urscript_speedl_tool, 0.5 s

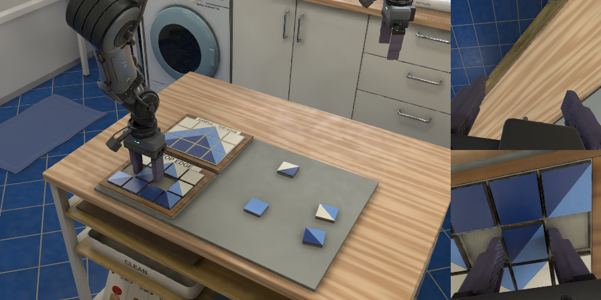R -194 810 1015, 0 100 0, -85 0 53, 54. L 442 596 1292, 0 100 0, -4 0 -100, 94. Base. Camera 849, 0 59 81, 100 0 0

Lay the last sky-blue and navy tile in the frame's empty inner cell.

speedl(in_tool([-0.003, -0.038, -0.035, 0.00, 0.00, -0.03]), a=5) # right
rq_move(92) # right
speedl(in_tool([0.000, 0.000, 0.000, 0.00, 0.00, 0.00]), a=5) # left
rq_move(0) # left
set_base([0.000, 0.000, 0.000])
